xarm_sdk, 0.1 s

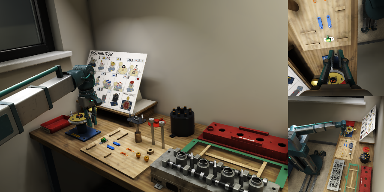R 230 -662 121, 0 0 -100, 14 99 0, 13. Base. Camera -609 -66 587, 62 -71 -34, -77 -63 -8
arm.set_servo_cartesian([229.8, -661.8, 121.0, -180.0, -0.3, 171.7])
arm.set_gripper_position(111)
base.move(0.0, 0.0, 0.0)

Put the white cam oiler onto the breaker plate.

arm.set_servo_cartesian([303.9, -675.3, 136.5, -180.0, 0.0, 176.7])
arm.set_gripper_position(59)
